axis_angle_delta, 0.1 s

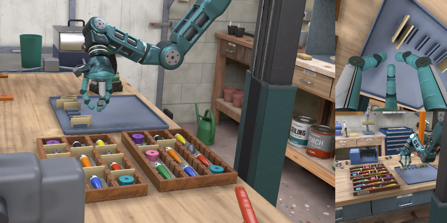R 511 144 70, 0 1 -100, 23 -97 -1, 20, tips 0 -18 152, 15 9 153, -16 9 153. Base. Camera 538 1486 490, -18 -94 -30, -98 16 8

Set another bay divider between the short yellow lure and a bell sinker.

position: 3.9 -4.6 0.0; rotation: -0.77 -0.62 -0.12 0.4; gripper: 1.9; thumb: 0.0 0.1 0.0; index: 0.0 0.0 0.0; middle: 0.0 0.0 0.0
base: 0.0 0.0 0.0
